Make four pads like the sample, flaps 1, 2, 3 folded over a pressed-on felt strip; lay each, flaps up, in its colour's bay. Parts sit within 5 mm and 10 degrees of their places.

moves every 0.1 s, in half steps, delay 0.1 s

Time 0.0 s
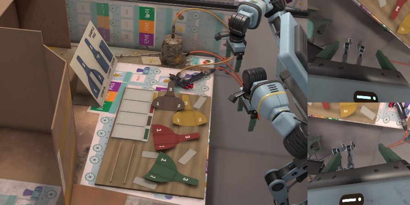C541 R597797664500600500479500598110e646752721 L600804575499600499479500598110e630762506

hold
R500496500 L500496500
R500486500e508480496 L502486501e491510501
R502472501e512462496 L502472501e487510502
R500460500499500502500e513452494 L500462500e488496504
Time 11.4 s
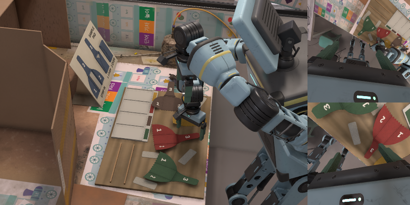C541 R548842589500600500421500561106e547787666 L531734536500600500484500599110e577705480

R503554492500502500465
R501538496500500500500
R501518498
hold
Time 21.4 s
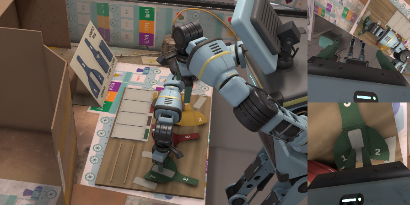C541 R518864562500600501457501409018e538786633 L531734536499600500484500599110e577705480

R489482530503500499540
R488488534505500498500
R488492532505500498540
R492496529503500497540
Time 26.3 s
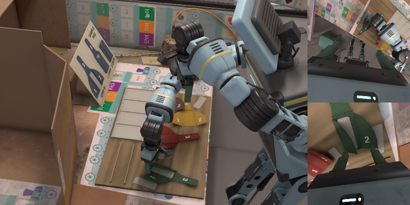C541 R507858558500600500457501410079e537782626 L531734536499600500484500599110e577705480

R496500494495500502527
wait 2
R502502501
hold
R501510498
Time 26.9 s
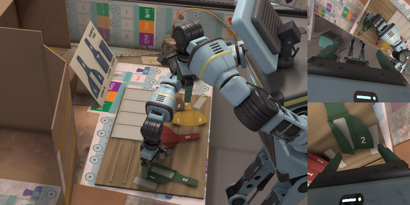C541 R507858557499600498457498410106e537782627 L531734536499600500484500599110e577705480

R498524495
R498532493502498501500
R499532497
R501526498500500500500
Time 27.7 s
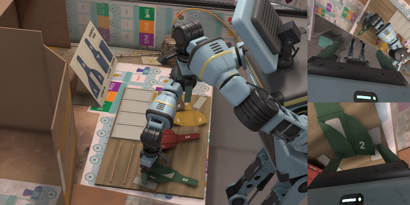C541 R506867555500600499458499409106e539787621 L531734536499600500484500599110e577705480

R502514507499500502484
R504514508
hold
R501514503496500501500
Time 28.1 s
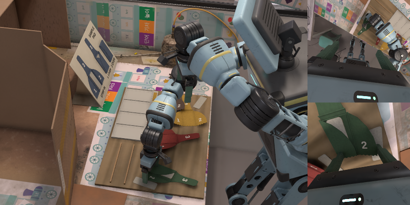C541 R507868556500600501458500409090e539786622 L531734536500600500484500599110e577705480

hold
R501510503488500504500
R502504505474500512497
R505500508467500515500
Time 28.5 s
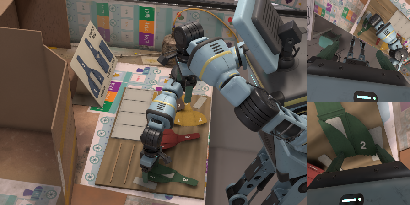C541 R507867556498600496458495409090e539786628 L531734535499600500484500599110e577705480

R507500511465500515493
R508500514465500515500
R509500512464500517493
R510502514467500515500
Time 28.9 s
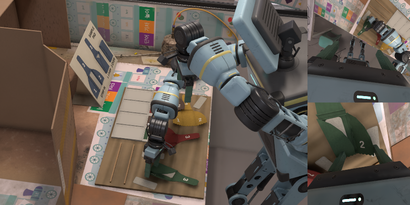C541 R507864558488596474460471413082e540787641 L531734536499600500484500599110e577705480

R510504514467500514493
R511508517475500510500
R511514517490500503489
R509520516503500499500
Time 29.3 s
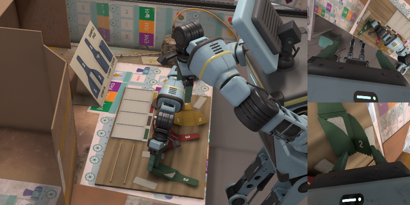C541 R509863561478586453464448422060e545791657 L532734536499600500484500599110e577705480

R508520514506500496483
R510522519506500496500
R507516511505500498490
R506512513515500493500
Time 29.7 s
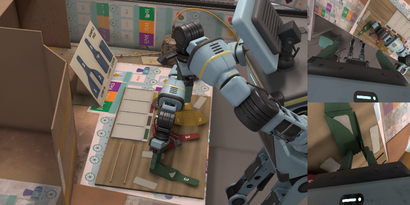C541 R510865563479587456463451421030e545791657 L531734536499600500484500599110e577705480

R505504510526500486500
R504502512534500483500
R507502515536500483512e476472449
R508502518534500483500
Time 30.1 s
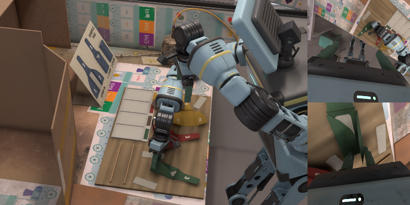C541 R511865565487595471460468414030e542788651 L531734536499600500484500599110e577705480

R510504521534500483514
R509510516531500486500
R505514510521500490500
R503502503510500495500
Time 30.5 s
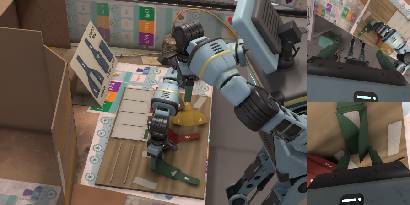C541 R513866569498600496458495409054e538784640 L531734536499600500484500599110e577705480

R504480499504500499500
R514466484501500503500
R531468467502500505500
R544478456504500506500
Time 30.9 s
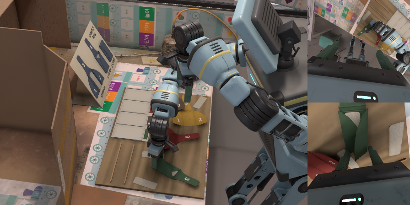C541 R515862567499600501458500409054e537782637 L531734536499600500484500599110e577705480

R541488458504500506500
R531496467502500505500
R523500477501500504500
R514502486
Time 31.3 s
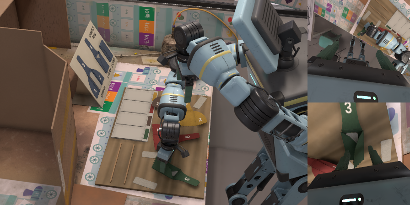C541 R523860559494600503458500409054e537782631 L531734536499600500484500599110e577705480

hold
hold
R499498502
R499484502500502500500e495484502
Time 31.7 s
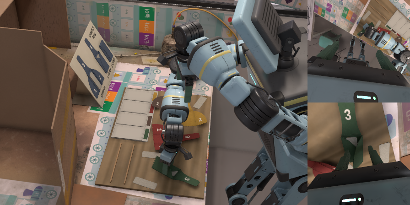C541 R524860558493600503458500409054e537782631 L531734536499600500484500599110e577705480

R497472508501504498500
R485474529499510496500
R473486550496514494506
R472494554496514494500
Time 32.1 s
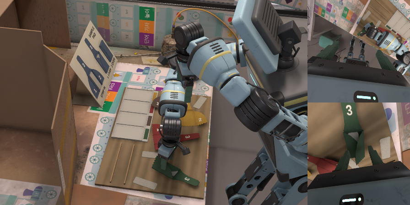C541 R521855564496600502452500412060e536778637 L531734535499600500484500599110e577705480

R476498547496514494507
R483500534498512495500
R487502523499510496500
R493500512
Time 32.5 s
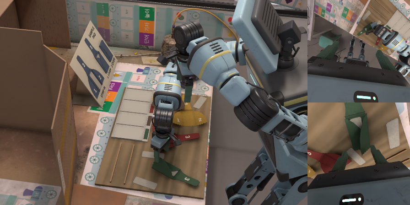C541 R517855572500600501444501417067e537779644 L531734536499600500484500599110e577705480

hold
R500500500
hold
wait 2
R496512494488500509500
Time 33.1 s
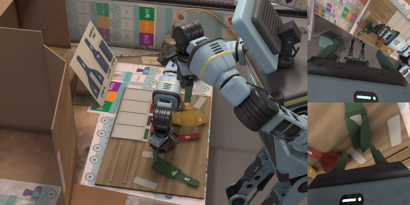C541 R517855572500600501444501417067e537778645 L531734536499600500484500599110e577705480

R491524488475500516492
R491530488472500519500
R490528488472500518490
R491528488475500516500
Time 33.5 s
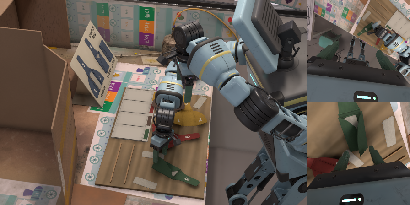C541 R515860570489598484445481419052e541784652 L531734536499600500484500599110e577705480

R493528491479500516493
R498528493488500509500
R500524500494500504500e505510504
R504514506486500510500
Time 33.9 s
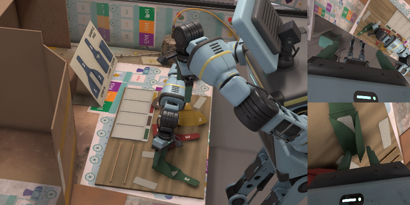C541 R513865568481594472447466422044e543787655 L531734536499600500484500599110e577705480

R510512514478500513486
R512514515484500509500
R505512510497500503495
R505506508514500490500
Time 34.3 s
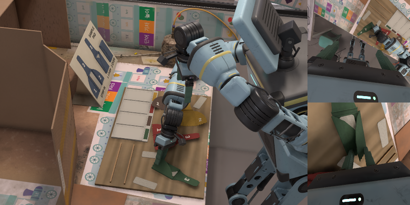C541 R515865570474588461450453427024e547790663 L531734536500600500484500599110e577705480

R505496510528500482503
R508498514532500478500
R511502517532500478515
R512506519532500478500
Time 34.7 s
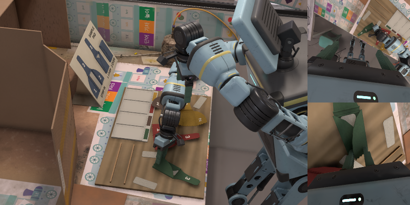C541 R516865572486597479445474420034e542785655 L531734536499600500484500599110e577705480

R511506517531500479513
R509510512523500483500
R506510507514500490500
R504492501508500496500
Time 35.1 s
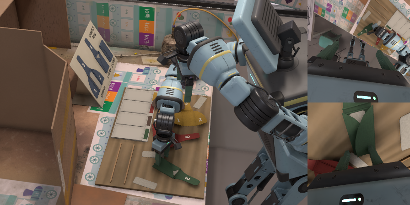C541 R519867576499600498444498417054e539784647 L531734536499600500484500599110e577705480

R505472493
R517466472503500503500
R528470453504500506500e488484464
R532482448504498506500e491490454
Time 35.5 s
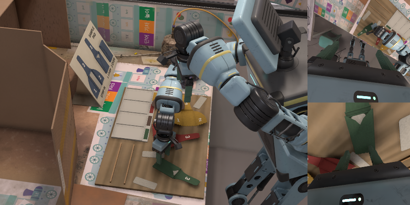C541 R521862572498600501444500417054e538781642 L531734536499600500484500599110e577705480

R530492453504500506500e494498457
R524498464503500503500
R517502476501500503500
R506498489
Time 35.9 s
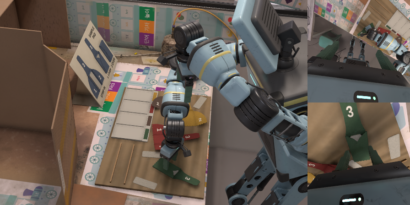C541 R527860563494600504444500417054e537782635 L531734536500600500484500599110e577705480

R503500497
hold
hold
R514494490502500501500
R532490478503500503500
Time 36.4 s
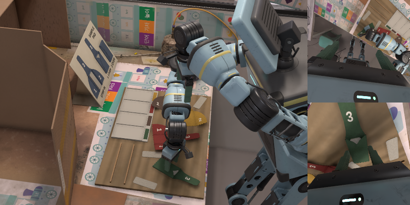C541 R528860562494600504444500417054e537782634 L531734536499600500484500599110e577705480

R552492464503502503500
R568500455505502504500
R575510451505502504500
R572518454505502504500
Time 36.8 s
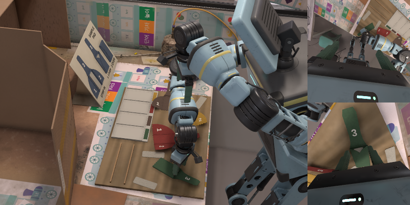C541 R540859553491599507443500418054e538784623 L531734536499600500484500599110e577705480

R558530464503500503500
R539538474501500503500
R519538488e513516477
R505530498
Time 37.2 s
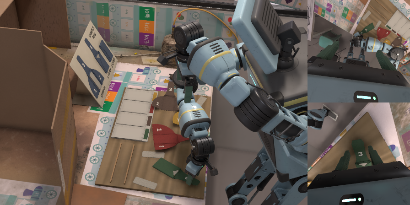C541 R551864547488599509442500418054e541789616 L531734536499600500484500599110e577705480

R500516500500500500500
hold
R498500499
R498500499500500500480
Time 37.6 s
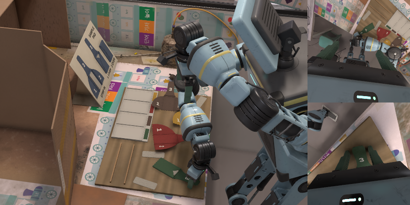C541 R552868546488599509442500418054e542790614 L531734536500600500484500599110e577705480

hold
hold
hold
R500498500498500499500
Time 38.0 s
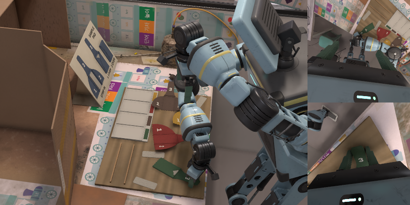C541 R551868546488599509442501419039e542790614 L531734536499600500484500599110e577705480

R500488500490500488500
R498476499481500476500
R495472502478500468500
R497472503478500468500
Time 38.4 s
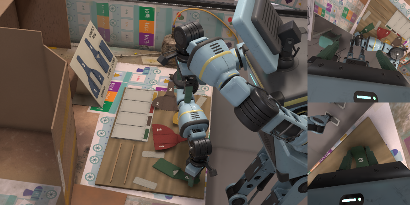C541 R551865546500600500442500418039e540789623 L531734536499600500484500599110e577705480

R494472504478502468500
R492472504478502468500
R490474505477500470500
R489476507475500470500
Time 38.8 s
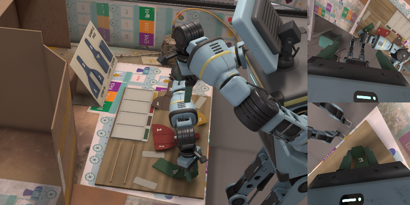C541 R550859547525595483442501418039e541791634 L531734536499600500484500599110e577705480

R486476510476502468500
R486478510478502468500
R484478509479500471500
R484482509478500473511
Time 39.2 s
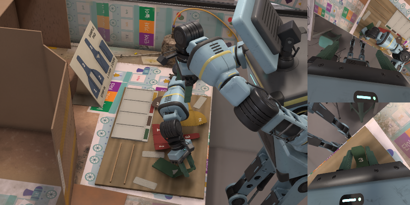C541 R547854549546583467442500419039e543795642 L531734536499600500484500599110e577705480

R491490507487500483500
R497496503496500494500
hold
R503502499502500501500
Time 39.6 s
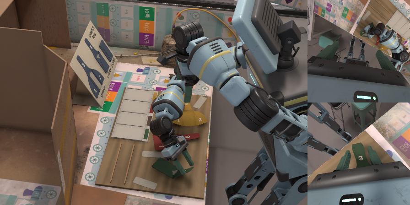C541 R545852550555574461442500418050e545797643 L531734536499600500484500599110e577705480

R512504491510500512500
R521504484519500524500
R525504484523500530500
R522504487522500532500e479464469
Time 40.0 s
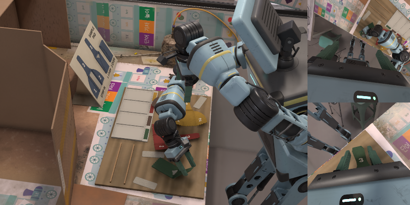C541 R548853549548581467442500418050e543795641 L531734536500600500484500599110e577705480

R517502489522498532500
R511502493522498532496
R506504496523500530500
R503502499523500530467
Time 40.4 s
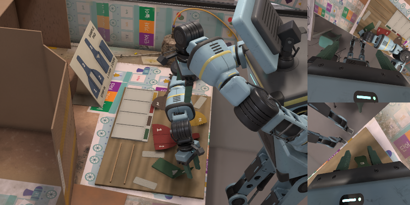C541 R552853546523596484442500418046e539786631 L531734536500600500484500599110e577705480

R499500502523500530500
R497500503521500529500
R497500503515500518500
hold
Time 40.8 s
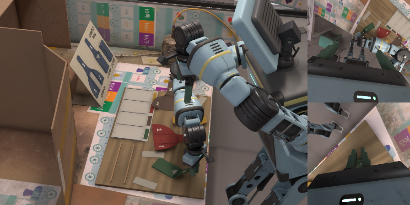C541 R551853546501600499442500419013e538782622 L531734536500600500484500599110e577705480

hold
hold
R482480515500496500500
R463460527500492500500
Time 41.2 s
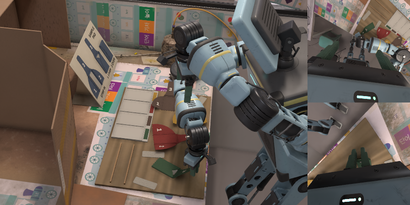C541 R551853547500600500442501418013e537781623 L531734536500600500484500599110e577705480

R460460528
R466474524498498499500
R457484529
R444492537
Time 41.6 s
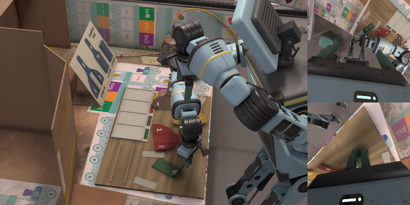C541 R543846552500600500445500417013e536777629 L531734536499600500484500599110e577705480

R441504540
R444516537
R447530534e502502524
R449540535
